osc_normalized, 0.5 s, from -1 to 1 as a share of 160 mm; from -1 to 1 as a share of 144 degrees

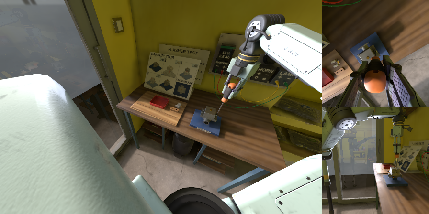R 740 106 1052, 2 0 -100, -29 -96 0, 31. Base. Camera 216 56 1351, 52 50 -69, 69 -73 0

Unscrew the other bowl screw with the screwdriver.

[-0.015, -0.017, 0.000, 0.000, -0.001, -0.316, 0.64, 0.000, 0.000, 0.000]
